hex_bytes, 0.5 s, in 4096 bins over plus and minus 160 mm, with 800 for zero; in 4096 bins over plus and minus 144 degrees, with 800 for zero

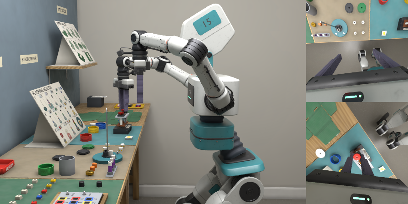R -162 356 2027, 0 100 0, 66 0 -75, 28. L -57 233 1604, 0 100 0, -5 0 100, 128. Base. Camera 476, 0 15 99, 100 0 0

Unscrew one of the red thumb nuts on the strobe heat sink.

8008107FE7FE8014BDFE7800800800800800800000800800800
